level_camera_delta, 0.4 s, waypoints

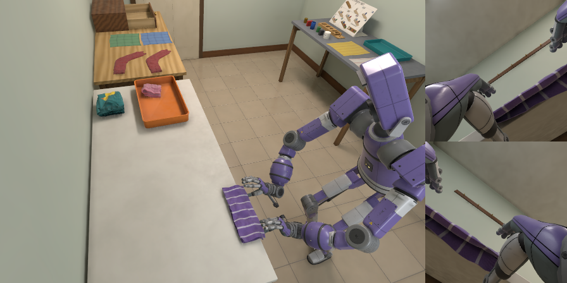R 208 1039 694, -96 5 -28, -5 -100 -2, 96, tips 15 -12 123, 21 105 124, 4 106 125, -13 107 121. L 265 1039 503, -96 5 -29, 5 100 2, 96, tips 15 13 123, 21 -106 124, 4 -106 126, -13 -107 122. Base. Camera 1034, 4 71 70, 100 -5 0

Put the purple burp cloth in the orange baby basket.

R477497493500500500500t500500500i500500500m500500500r500500500 L477497494t500499500i500501500m500501500r500501500 B500500500
